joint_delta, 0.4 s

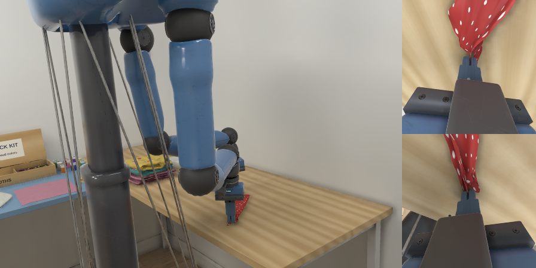R joints -47 -9 100 0 -90 -6, 281 1 820, 0 0 -100, 81 -59 0, 2. L joints 5 0 91 0 -86 -110, 446 251 820, 7 1 -100, -97 25 -7, 2. Torso joints 777. Base. Camera -304 -1041 1368, 42 88 -20, 89 -44 -7

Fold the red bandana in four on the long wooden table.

R500500496500504500499 L501497499499505501498 B500500500
